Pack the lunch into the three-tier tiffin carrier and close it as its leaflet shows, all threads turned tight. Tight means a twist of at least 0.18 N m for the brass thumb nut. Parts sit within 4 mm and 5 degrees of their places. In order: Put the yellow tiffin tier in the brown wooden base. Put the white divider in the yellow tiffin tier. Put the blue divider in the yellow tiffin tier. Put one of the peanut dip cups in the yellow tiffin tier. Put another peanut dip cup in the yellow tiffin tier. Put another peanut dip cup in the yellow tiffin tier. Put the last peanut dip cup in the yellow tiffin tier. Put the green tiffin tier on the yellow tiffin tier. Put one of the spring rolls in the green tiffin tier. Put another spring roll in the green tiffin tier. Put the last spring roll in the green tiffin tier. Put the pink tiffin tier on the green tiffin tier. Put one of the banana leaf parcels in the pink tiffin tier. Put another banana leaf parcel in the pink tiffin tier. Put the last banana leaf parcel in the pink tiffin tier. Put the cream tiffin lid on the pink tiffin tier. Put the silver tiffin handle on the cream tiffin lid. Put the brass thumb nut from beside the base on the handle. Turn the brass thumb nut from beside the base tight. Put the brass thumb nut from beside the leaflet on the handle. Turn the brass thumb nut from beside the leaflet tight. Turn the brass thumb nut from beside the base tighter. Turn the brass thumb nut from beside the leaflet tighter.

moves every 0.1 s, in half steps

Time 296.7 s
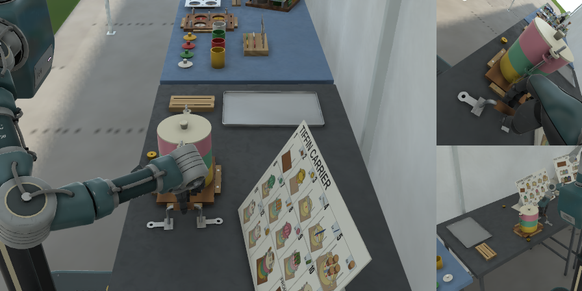C535 R477695476500600501494499600017t515530625i524560626m507563625r490540566l479539560e417636404

Rt501509498i499497499m499496499r500501499l500500499
R498498501t501513497i499497498m499495498r500500497l500500497
R498484501t501511497i499496498l501500497
R500468503499502498500i499495498r500500497
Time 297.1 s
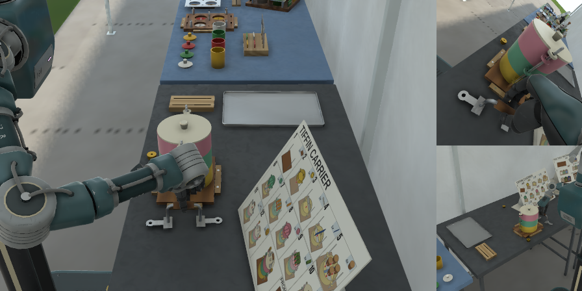C535 R477694476500600501494499600014t515532624i524561625m506561625r490540563l479539557e417636404

R507454505499506498500i499494498r500500497l501501497
R515442505500512500500
R528424505500518500500r500500497
R535408507500524500500r500501497l500500498
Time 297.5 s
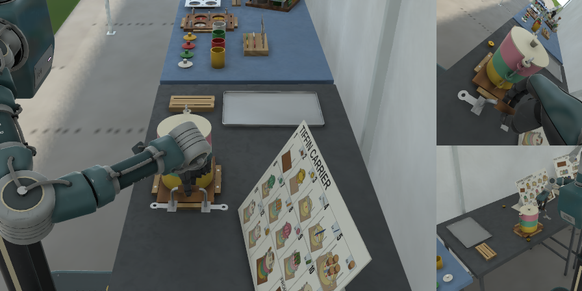C535 R482680476500600501505499600014t515532624i524561625m506561625r490540560l479540554e419632403

R539400509500528500500e521466497
R539398509500528500500r500501497l500500498e523466499
R542398509499528498500e527468504
R542398512499528498500e531472508
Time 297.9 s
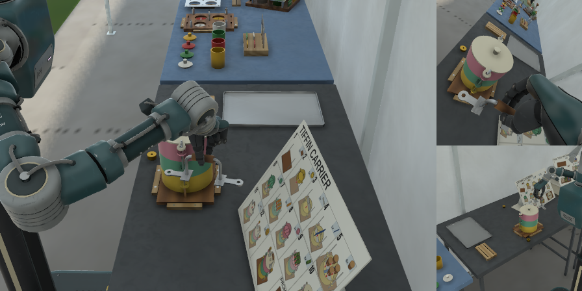C535 R491658478501600501525499597014t515532624i524561625m506561625r490541557l479540552e424625403

R544400518500530500500r500501499l500501499e537470513
R546404526500532500500e542470519
R549412539499534498500e552470530
R552422553499536498500r499501499l500501499
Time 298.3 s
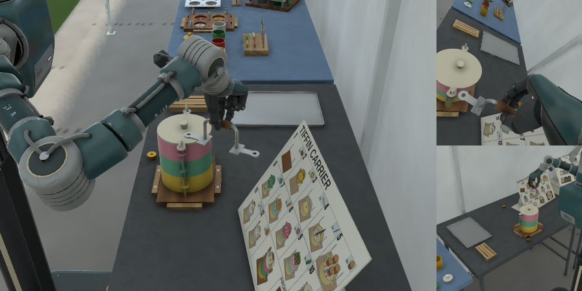C535 R501639484501600501548499588014t515532624i524561625m506561625r490542557l478541551e434619408

R554440567499538498500
R553456578499538498500
R552474589499538498500
R549488595500536497500
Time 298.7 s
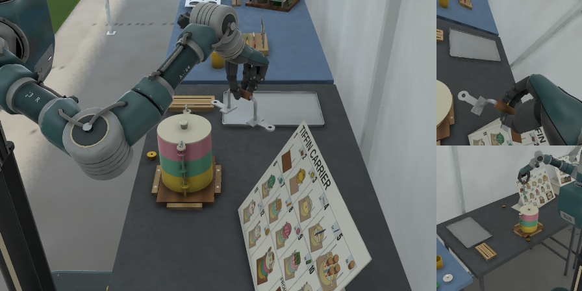C535 R513631501500600501570499571014t515532624i524561625m506561625r490542556l478542551e448614421

R544502599500532497500
R542512598499530498500
R539520595499528498500e543490582
R534522589500526497500e535494578
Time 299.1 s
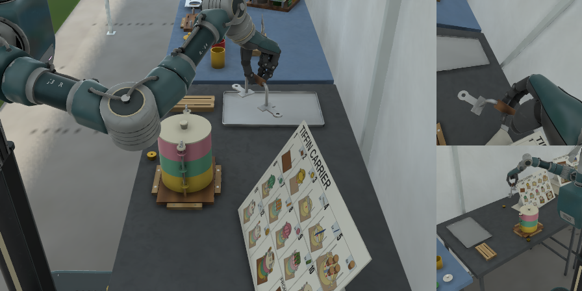C535 R523633521500600500584499554014t515532624i524561625m506561625r490542556l478542551e459612439

R524516569500518497500
R515512545499512498500
R505506522
R499502508500502497500
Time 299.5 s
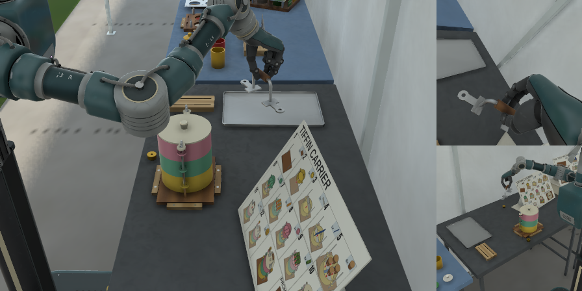C535 R526635529501600500588499547014t515532624i524561625m506561625r490542556l478542551e463611449

hold
hold
hold
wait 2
R495500504
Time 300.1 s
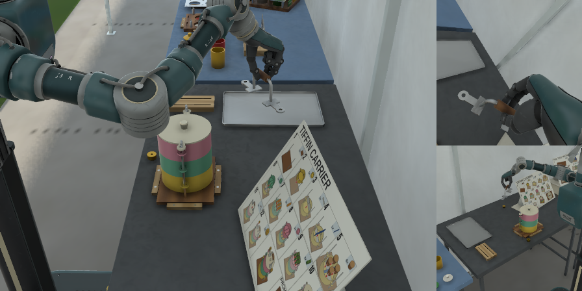C535 R526636529502600500588498547014t515532624i524561625m506561625r490542556l478542551e463612449

hold
hold
hold
B498502498
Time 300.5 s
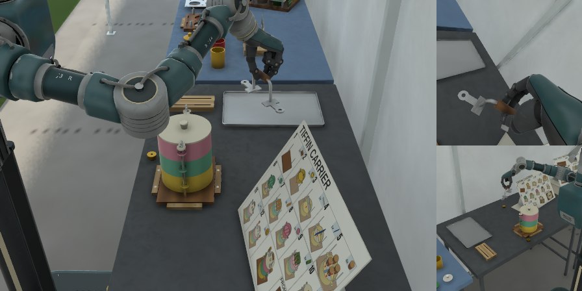C535 R526636530502600500588498547014t515532624i524561625m506561625r490542556l478542551e463612449

B493508490
B485516479
B477525468
Rt500509498i499495499m500495498r500501500 B470533460
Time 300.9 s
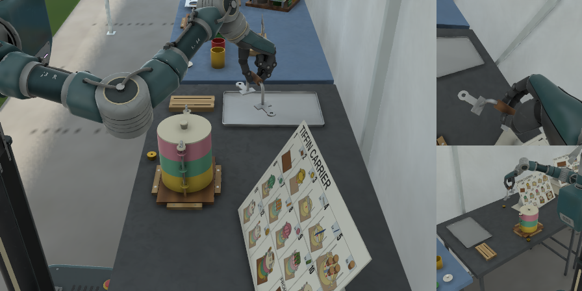C535 R520636526502600500591498541014t515532624i524561625m506561625r490542556l478542551e454612451

B465540452
B461545445
B459548440
B457550438
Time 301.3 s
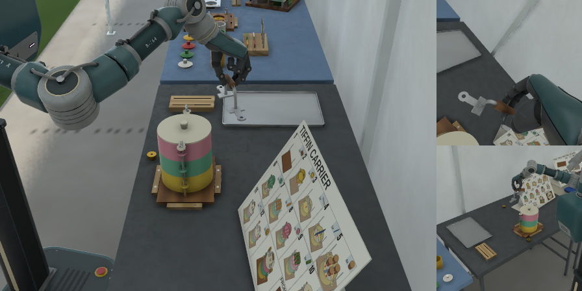C535 R503636522502600500597498525014t514532625i524560626m506561625r490543556l478542551e427612457

B457551438
B458549439
B460546443
B464542448
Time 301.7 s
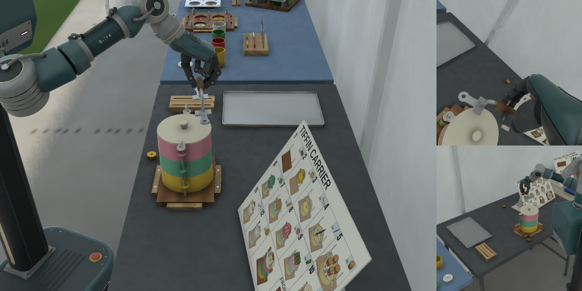C535 R486636520502600500600498508014t514532625i524560626m506561625r490543556l478542551e399612470

B469536455
B475528464
B481520474
B489512485
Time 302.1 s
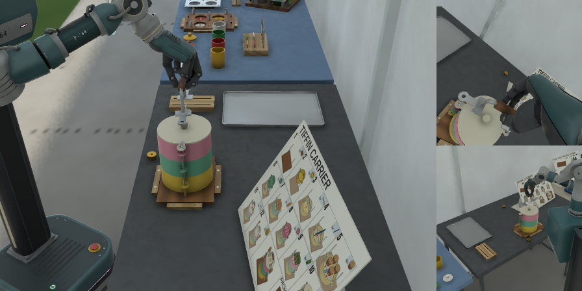C535 R476636520502600500600498498014t514532625i524560626m506561625r490543556l478542551e383612480

hold
hold
hold
hold
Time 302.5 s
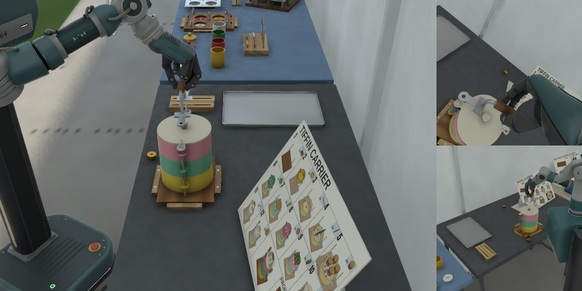C535 R476636519501600500600499497014t514532625i524560626m506561625r490543556l478542551e382612481

hold
hold
hold
hold
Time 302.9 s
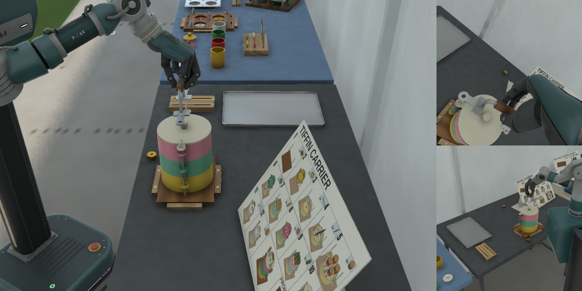C535 R476636519502600500600498497014t514532625i524560626m506561625r490543556l478542551e382612481

R498500501501502502500
R496502498502502506500
R496502498502502506500
R497502500501502504500
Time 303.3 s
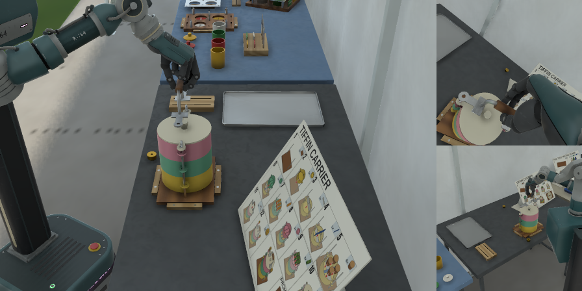C535 R475636519498600501600502496014t514532625i524560626m506561625r490543556l478542551e382612481

hold
R497500503501502502500
hold
hold
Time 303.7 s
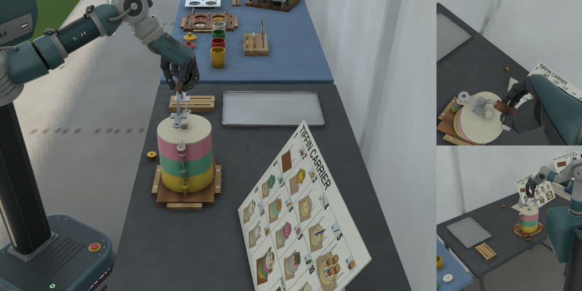C535 R475637518497600502600503495014t514532625i524560626m506561625r490543556l478542551e382612481

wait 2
R500498503t501510497
hold
R498498501
hold
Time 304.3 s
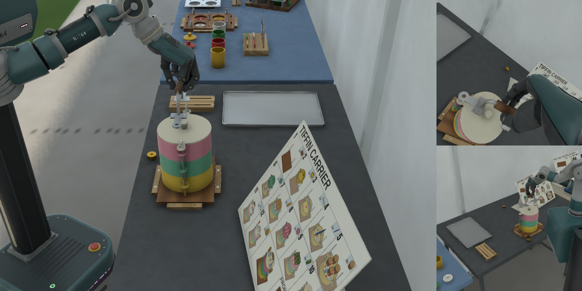C535 R475637518497600502600503495014t514532624i524561626m506561625r490543556l478542551e382612481

hold
hold
R505508503500498500500
R508518504
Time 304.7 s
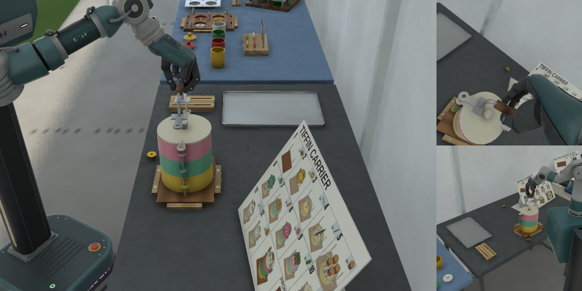C535 R476638518497600502600503496014t514532624i524561626m506561625r490543556l478542551e382612481

R508528504502498499500
R504530502
R498530501
R497522503
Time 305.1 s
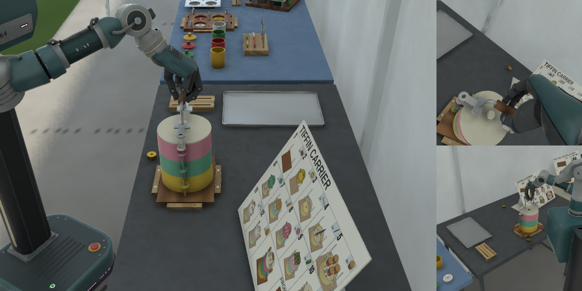C535 R477644518498600503600502496014t514532624i524561626m506561625r490543556l478542551e381616482

R498514504
hold
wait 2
R500500503
R501504502
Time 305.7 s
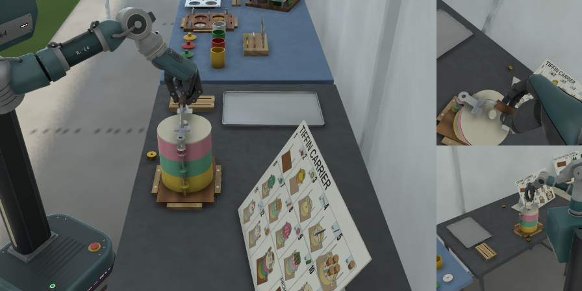C535 R477646518498600503600502496014t514532624i524561626m506561625r490543556l478542551e381617482

R500508503
R500508503
R498510501
R497512503
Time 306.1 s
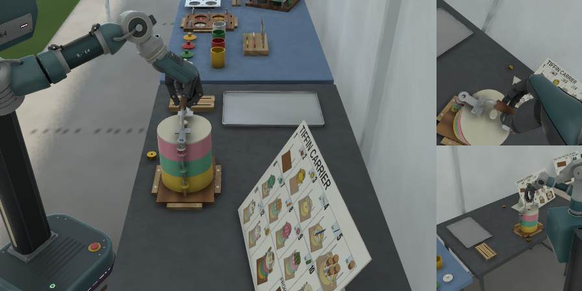C535 R477648518498600503600502496014t514532624i524561626m506561625r490543556l478542551e381618482

R498514504
R498514504
R498512504
R500510503
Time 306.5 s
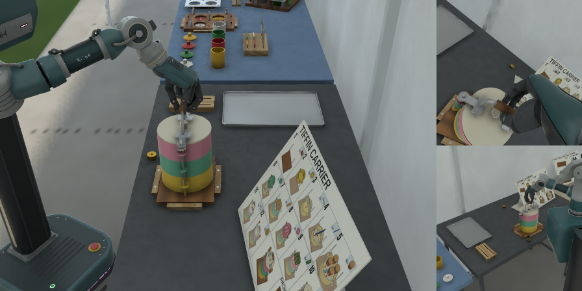C535 R477651518498600503600502496014t514532624i524561626m506561625r490543556l478542551e380620482

R500506503
hold
hold
R500496503
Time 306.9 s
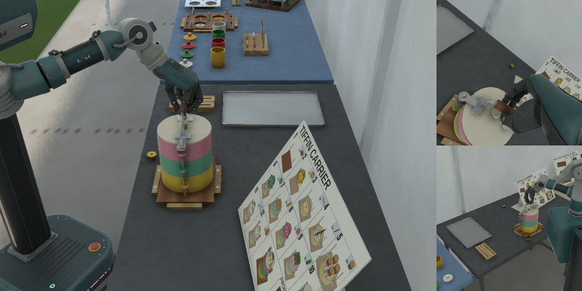C535 R477652518498600503600502496014t514532624i524560626m506561625r490543556l478542551e380620482

R500492503
R500492503
hold
hold
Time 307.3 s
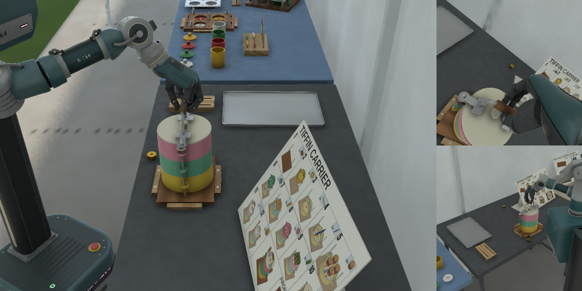C535 R477651518498600503600502496014t514532624i524560626m506561625r490543556l478542551e381620482

hold
hold
R498496504500498500500
R497494505
R497498505
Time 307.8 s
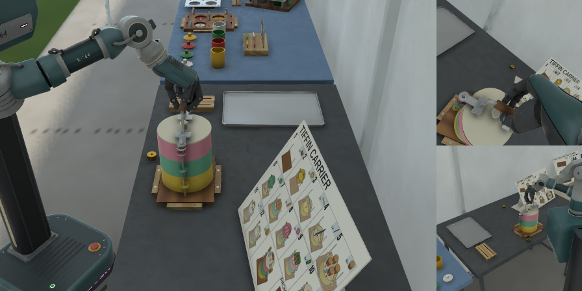C535 R477650518498600503600502497014t514532624i524560626m506561625r490543556l478542551e380620482

R498502504
R500504503
R500504503
Rt502510497
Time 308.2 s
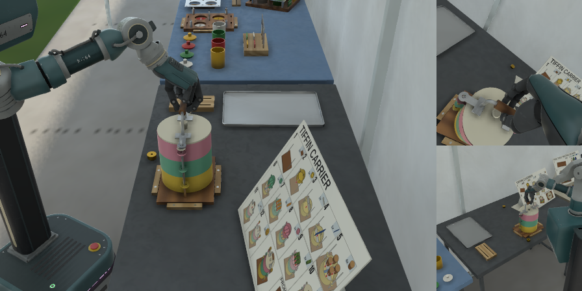C535 R477651518498600503600502497014t514532624i524560626m506561625r490543556l478542551e380620482

hold
hold
Rt501505499i499498499m500498499
Rt499500500i500499500m500500501
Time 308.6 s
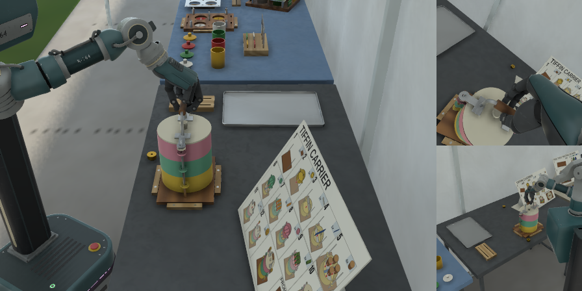C535 R477651518498600503600502497014t515532625i524561626m506561625r490543556l478542551e380620482

Rt500499500i500501500m500501500
Rt500498500i500502500m500502500
Rt500498500i500502500m500502500
Rt500497500i500503500m500503500
Rt500493500i500509500m500508500r500498503l500499503
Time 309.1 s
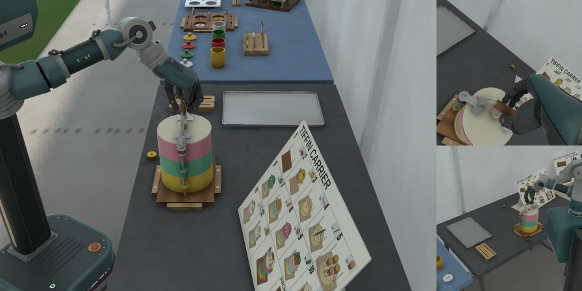C535 R477651518498600503600502497021t515528625i524564626m506564625r490543556l478542551e380620482

Ri500508500m500507500r500497504
R498500504r500498506l501498506
Rl501499503
Rr500500503
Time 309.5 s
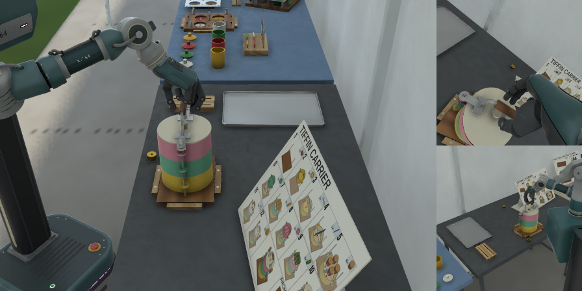C535 R477651518498600503600502497033t514523625i524571626m506571625r490540562l479540556e380620482

Rr500500502l500500502
R498492501r500500502
R498478501r500500502
R497464505502504499500r500500502l500500502
R493458511500508500500r500500502
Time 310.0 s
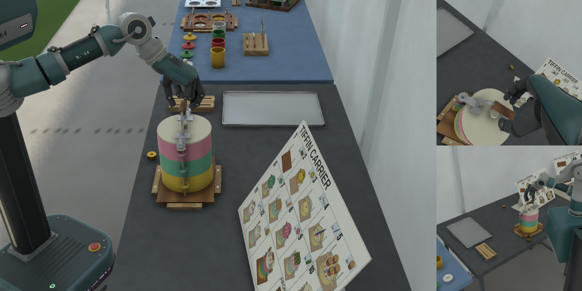C535 R477647518498600504600502496033t514523625i524571626m506571625r490540565l478540558e381619482

R487462516499516498500e507474499
R481470521499526498500l501500501e504480499
R477478522499530498500
R478484524497528500500
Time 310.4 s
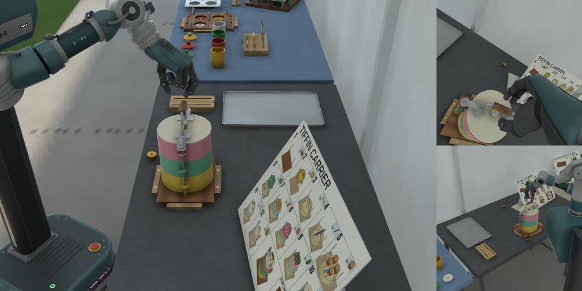C535 R473641522500600503598501480033t514523625i524571626m506571625r490540566l479539560e381615481

R483486520497522500500
R487490516500516500500
R491494511500510500500
hold
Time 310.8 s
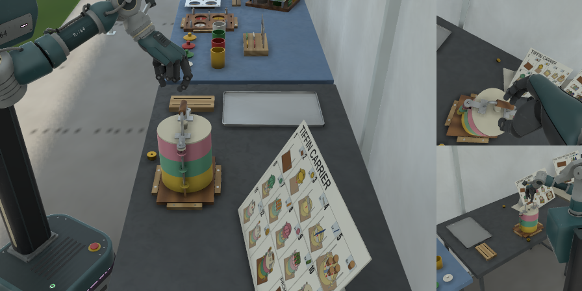C535 R470639525500600503594501467033t514523625i524571626m506571625r490540566l479539560e383614483

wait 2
Rt501499500i500501500
Rt500492501i498510501m499491494
Rt500480501i496522501m499481479
Rt500471499i496529499m500474460
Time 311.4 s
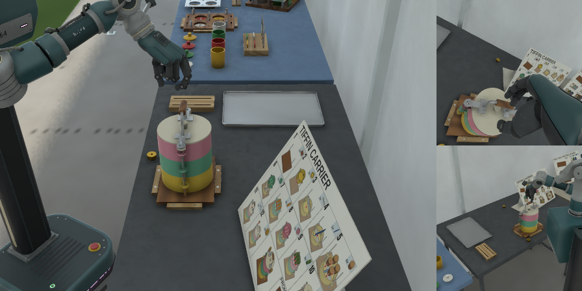C535 R470639525500600503594501467041t515515626i522581627m505561618r490540566l479539560e383614483

Rt500473498i494525497m501482461
Ri495514496
Rt500492498i496505498m501498490
Rm500499494
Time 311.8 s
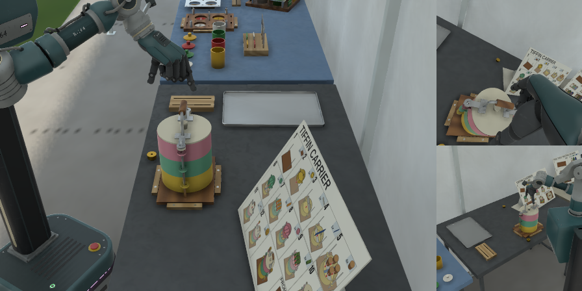C535 R470639525500600503594501467069t515489623i516603625m506543579r490540566l479539560e383614483

Rm500500495
Rm500501496
hold
hold
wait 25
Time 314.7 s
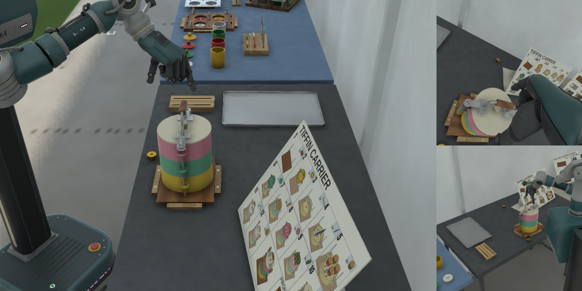C535 R470639525500600503594501467071t515488623i515604624m506544574r490540566l479539560e383614483

R488498513500506500500t500506502i499498501
R474500528500512500500t500512502i499493501
R457504545500518500500t500516501i500488501
R446512554497526500500i500487500
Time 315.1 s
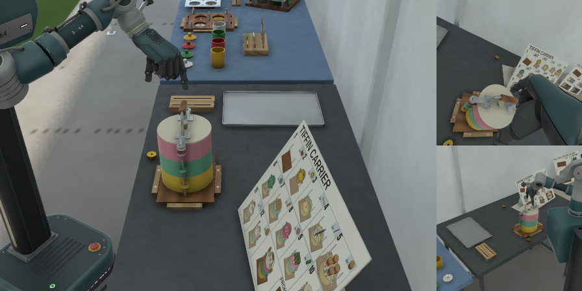C535 R465640529500600503591501460056t515499625i515596626m506544574r490540566l479539560e383615483

R444528555497532500500t500508499i500489500e515514521
R449542551497534500500t500510500i500489500e516506518
R457556545500534500500t500514500i500488500e518500521
R464566535500536500500t500504500i500499500e518490519
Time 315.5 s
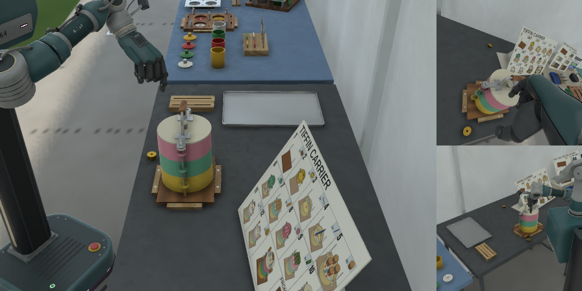C535 R454648540501600502579500439036t515511624i515582626m506544574r490540566l479539560e387617487

R474576528498534501500t501507500i501496500m500500499r500500499l500500499e520486520
R480586520497534500500t500501500i500496500m500500501r500499500l500499500e522492526
R488594513499534498500t500503500i500495500m500500501r500499500e516514525
R491596508500532500500t500499500i500499500m500500501r500500501
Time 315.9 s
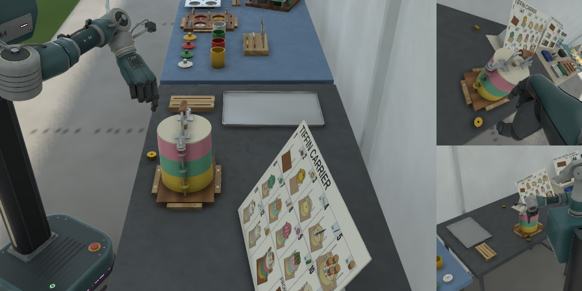C535 R450667544501600501560500420029t515516624i515577626m506543575r490540566l479539560e391616492

R495598504500530500500t500506499i500495499m500500499r500501499l500500499
R498598504499530498500t500501500i500499500m500500499r500501500l500501500
R497592503499528498500t500503500i500496500e501554536
R497582503499526498500t500499500i500501500e502544533
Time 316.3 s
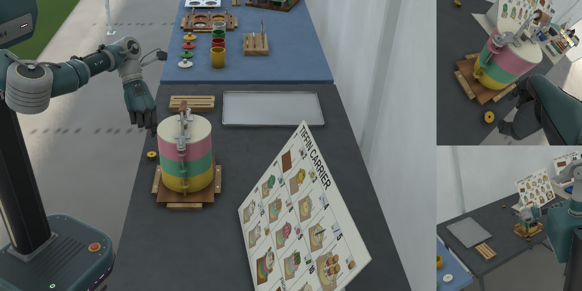C535 R449688544501600501541500409026t515519624i515575625m506543574r490541566l478539559e391629500

R498562501500520500500
R500542503500512500500
R498518501
hold
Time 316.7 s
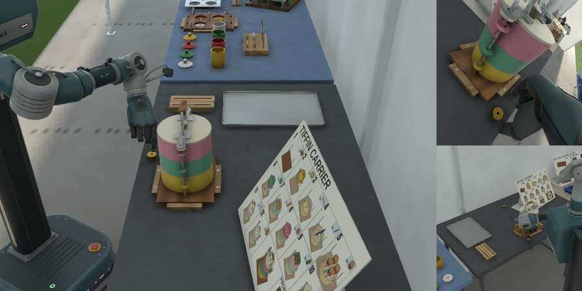C535 R449698544501600501531500405026t515518624i515575625m506543574r490541566l478539560e391635503

hold
R500500503
hold
hold
R498510501
